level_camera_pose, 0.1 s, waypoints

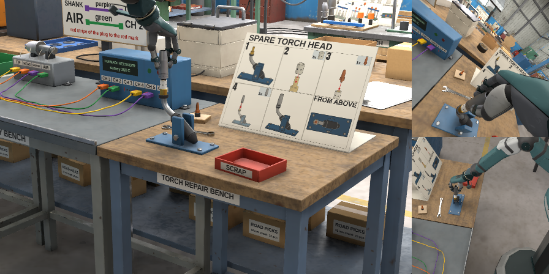R -114 362 1801, 0 100 0, 73 0 68, 18, tips 15 30 124, 24 62 125, 6 63 125. Base. Camera 582, 0 30 95, 100 -1 0
R471590700500600500573500568018t500500500i500500500m500500500 B500500500

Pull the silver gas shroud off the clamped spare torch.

R471583700500600501573499568003t501513496i498493498m500494497
